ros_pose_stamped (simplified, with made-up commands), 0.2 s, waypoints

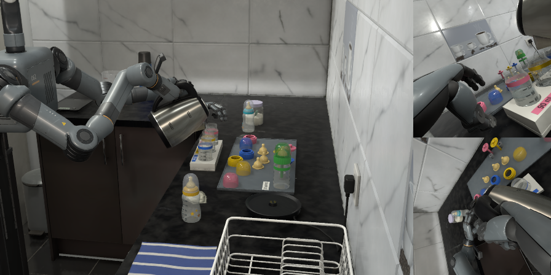R 553 247 292, 7 99 -8, 66 -10 -74, 0, tips 38 73 97, 23 39 103, 6 35 70, -13 34 64. L 692 427 86, 50 -50 -71, -67 29 -68, 68, tips 16 -4 123, 27 -88 125, 6 -89 125, -13 -40 67. Base. Camera 837 -1664 727, -8 94 -32, 100 8 -1
right_pose: {position: {x: 0.5527, y: 0.2467, z: 0.2920}, orientation: {x: -0.693, y: -0.240, z: -0.265, w: 0.626}}
right_gripper: {position: 0.0000}
right_thumb: {thumb_x: 0.0385, thumb_y: 0.0727, thumb_z: 0.0969}
right_index: {index_x: 0.0233, index_y: 0.0392, index_z: 0.1034}
right_middle: {middle_x: 0.0056, middle_y: 0.0350, middle_z: 0.0704}
right_ring: {ring_x: -0.0126, ring_y: 0.0338, ring_z: 0.0638}
left_pose: {position: {x: 0.6921, y: 0.4270, z: 0.0861}, orientation: {x: -0.466, y: 0.798, z: -0.369, w: 0.099}}
left_gripper: {position: 0.0681}
left_thumb: {thumb_x: 0.0164, thumb_y: -0.0042, thumb_z: 0.1235}
left_index: {index_x: 0.0274, index_y: -0.0884, index_z: 0.1247}
left_middle: {middle_x: 0.0056, middle_y: -0.0891, middle_z: 0.1246}
left_ring: {ring_x: -0.0131, ring_y: -0.0403, ring_z: 0.0667}
base: {forward: 0.0000, left: 0.0000, turn_left: 0.000}

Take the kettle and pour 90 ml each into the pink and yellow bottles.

right_pose: {position: {x: 0.5532, y: 0.2469, z: 0.2953}, orientation: {x: -0.702, y: -0.239, z: -0.258, w: 0.619}}
right_thumb: {thumb_x: 0.0354, thumb_y: 0.0836, thumb_z: 0.0842}
right_index: {index_x: 0.0224, index_y: 0.0320, index_z: 0.0984}
right_middle: {middle_x: 0.0056, middle_y: 0.0365, middle_z: 0.0680}
right_ring: {ring_x: -0.0126, ring_y: 0.0352, ring_z: 0.0578}
left_pose: {position: {x: 0.6910, y: 0.4266, z: 0.0872}, orientation: {x: -0.466, y: 0.798, z: -0.369, w: 0.100}}
left_gripper: {position: 0.0682}
left_thumb: {thumb_x: 0.0165, thumb_y: -0.0043, thumb_z: 0.1235}
left_index: {index_x: 0.0276, index_y: -0.0885, index_z: 0.1247}
left_middle: {middle_x: 0.0056, middle_y: -0.0892, middle_z: 0.1246}
left_ring: {ring_x: -0.0132, ring_y: -0.0402, ring_z: 0.0660}
